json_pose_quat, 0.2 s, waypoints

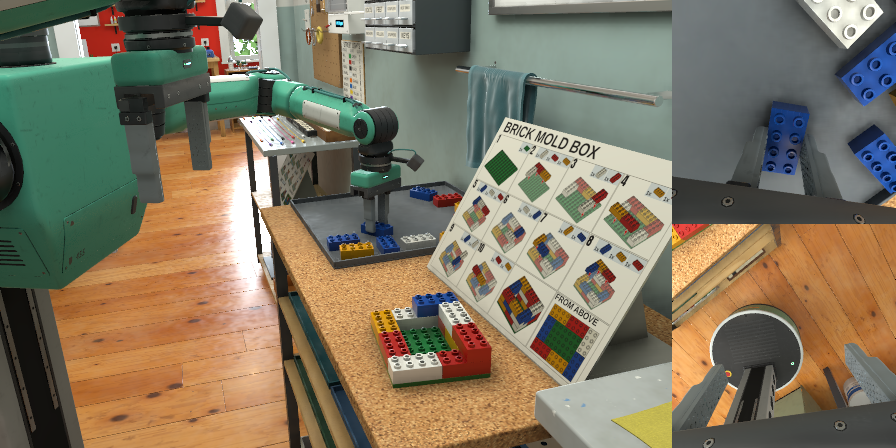R 382 -240 307, 0 0 -100, 0 -100 0, 110. L 504 398 26, -1 0 -100, -54 -84 1, 31. Base. Camera 649 -786 451, -18 92 -33, 98 18 -5
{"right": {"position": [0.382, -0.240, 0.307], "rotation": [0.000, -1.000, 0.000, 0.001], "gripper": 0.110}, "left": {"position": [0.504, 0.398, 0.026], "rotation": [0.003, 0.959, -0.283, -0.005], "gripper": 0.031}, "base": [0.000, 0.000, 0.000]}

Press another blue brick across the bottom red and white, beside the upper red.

{"right": {"position": [0.381, -0.240, 0.307]}, "left": {"position": [0.504, 0.398, 0.027], "rotation": [0.003, 0.957, -0.290, -0.004], "gripper": 0.000}}
